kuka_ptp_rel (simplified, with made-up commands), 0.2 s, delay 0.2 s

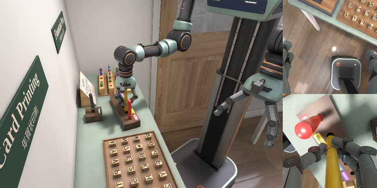R joints 11 -5 84 -6 -95 42, 482 -205 101, 1 -1 -100, 75 -66 2, 6, tips 0 -12 144, 12 11 145, -12 10 146. L joints -11 15 137 13 -103 101, 402 266 268, 37 0 -93, 0 -100 0, 126, tips 0 75 145, 12 -74 147, -12 -74 147. Torso joints 914. Base. Camera 850 393 625, -50 -66 -56, -80 60 0

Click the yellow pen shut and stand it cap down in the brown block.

R: PTP_REL {A1 0.05, A2 0.00, A3 -0.08, A4 0.01, A5 0.02, A6 0.01}
R: GRIP(0.0)
L: PTP_REL {A1 0.05, A2 -0.02, A3 -0.06, A4 -0.01, A5 -0.01, A6 -0.02}
